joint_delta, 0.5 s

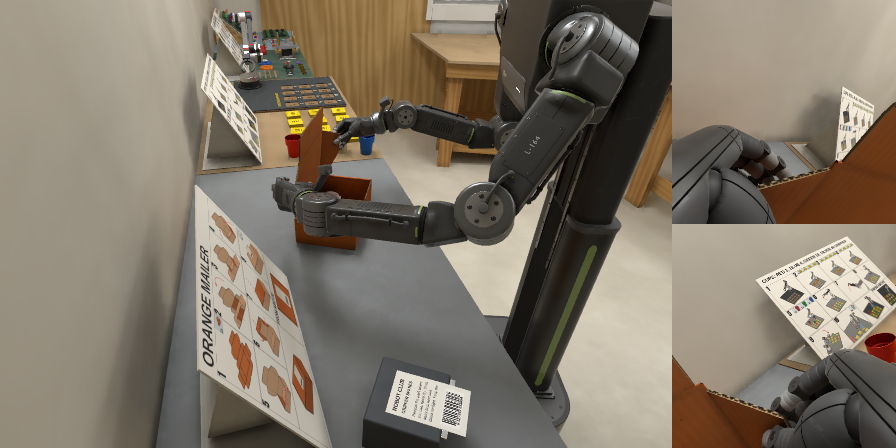R joints -10 -1 -2 116 7 -35 65, 518 -140 967, 63 66 -41, 73 -68 1, 0, tips 13 35 104, 19 44 104, 4 45 105, -10 45 101, -23 41 92. L joints 32 32 -37 70 120 -42 -7, 585 108 969, -12 -94 -31, -99 14 -3, 41, tips 13 -13 105, 18 -67 105, 3 -66 105, -11 -67 102, -23 -68 92. Torso joints 823. Base. Camera 428 978 1463, 7 -82 -57, -100 -8 -1

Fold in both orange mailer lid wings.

R501500500497500500500500t501530483i496485492m500492496r501497499 L494488469542473552536493t499496500i500504500m500503500r500504500l500505500 B500500500
